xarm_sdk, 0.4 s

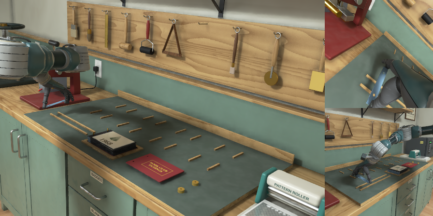R 637 62 83, 2 -1 -100, 91 -40 3, 96, tips 12 -12 123, 24 127 113, 4 111 125, -15 127 112, -27 76 109. Base. Camera -762 -842 612, 92 24 -31, 28 -96 6
arm.set_servo_cartesian([637.2, 62.3, 83.4, 178.4, 0.1, 66.2])
arm.set_gripper_position(850)
arm.move_thumb(12.2, -12.3, 122.7)
arm.move_index(23.7, 127.0, 112.9)
arm.move_middle(3.7, 110.5, 124.6)
arm.move_ring(-14.5, 127.1, 112.5)
arm.move_little(-27.4, 76.2, 109.4)
base.move(0.0, 0.0, 0.0)

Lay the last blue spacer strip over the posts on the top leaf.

arm.set_servo_cartesian([601.4, -4.8, 94.9, 179.5, -0.9, 66.1])
arm.move_thumb(12.4, -8.2, 124.1)
arm.move_index(23.7, 127.2, 113.2)
arm.move_middle(3.8, 107.4, 125.5)
arm.move_ring(-14.5, 127.2, 112.4)
arm.move_little(-27.4, 76.8, 108.7)
